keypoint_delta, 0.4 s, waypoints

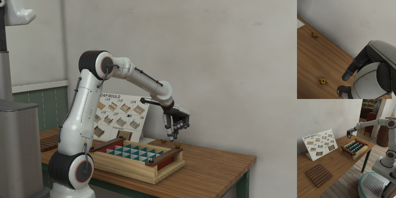R 119 450 1575, 5 100 5, 55 -6 84, 4, tips 22 48 177, 22 85 178, 8 61 105, -14 57 94, -30 55 84. Base. Camera 558, 0 16 99, 100 2 0

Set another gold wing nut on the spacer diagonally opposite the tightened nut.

R498545527499501503499499513t500500500i500500500m500500500r500500500l500500500 B500500500
